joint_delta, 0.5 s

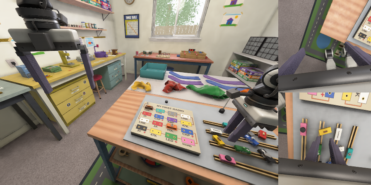R joints 88 98 -73 123 -82 102 -32, 301 -441 78, 1 0 -100, 85 -53 0, 29. L joints 139 19 -122 70 -44 97 -140, 486 147 277, 0 0 -100, 0 -100 0, 128. Torso joints 200. Base. Camera 157 -20 431, 83 -19 -53, -22 -97 0

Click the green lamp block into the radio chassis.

R518608468509494492399500 L501499500499500501500500 T499 B500500500
